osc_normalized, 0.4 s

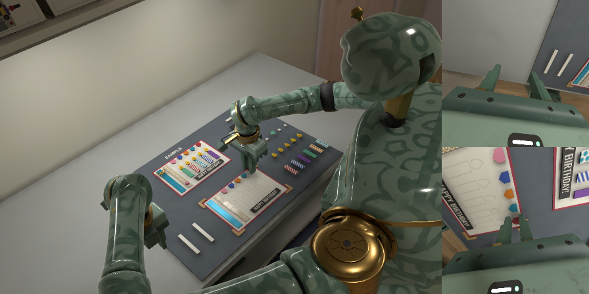R 458 -141 30, 0 0 -100, 96 -27 0, 17. L 494 270 109, 0 0 -100, -26 -96 0, 60. Base. Camera 35 591 893, 43 -60 -67, -85 -51 -8

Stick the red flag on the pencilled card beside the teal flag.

[-0.004, 0.002, -0.025, -0.001, 0.001, 0.042, 1.00, 0.000, 0.000, 0.000, 0.000, 0.000, 0.000, -0.09, 0.000, 0.000, 0.000]
